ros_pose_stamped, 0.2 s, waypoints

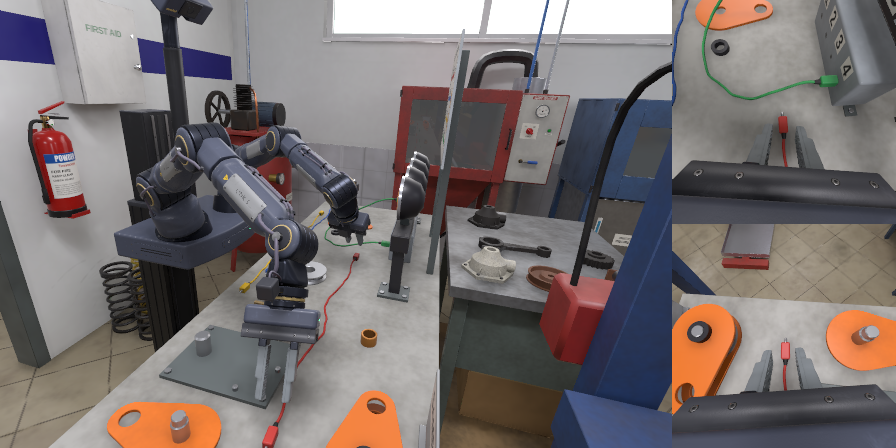R 603 -624 77, 11 -56 -82, -98 -18 -1, 29. L 584 -34 77, 9 57 -82, 99 -16 0, 29. Base. Camera 781 -969 490, -25 90 -36, 96 28 4
right_pose: {position: {x: 0.6032, y: -0.6244, z: 0.0766}, orientation: {x: 0.733, y: -0.611, z: 0.232, w: 0.190}}
right_gripper: {position: 0.0287}
left_pose: {position: {x: 0.5844, y: -0.0344, z: 0.0774}, orientation: {x: -0.725, y: -0.619, z: -0.228, w: 0.198}}
left_gripper: {position: 0.0287}
base: {forward: 0.0000, left: 0.0000, turn_left: 0.000}

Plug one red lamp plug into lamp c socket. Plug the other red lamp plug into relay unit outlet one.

right_pose: {position: {x: 0.6037, y: -0.6302, z: 0.0643}, orientation: {x: 0.723, y: -0.623, z: 0.228, w: 0.194}}
left_pose: {position: {x: 0.5857, y: -0.0287, z: 0.0649}, orientation: {x: -0.714, y: -0.632, z: -0.225, w: 0.203}}
base: {forward: -0.0001, left: 0.0000, turn_left: 0.000}
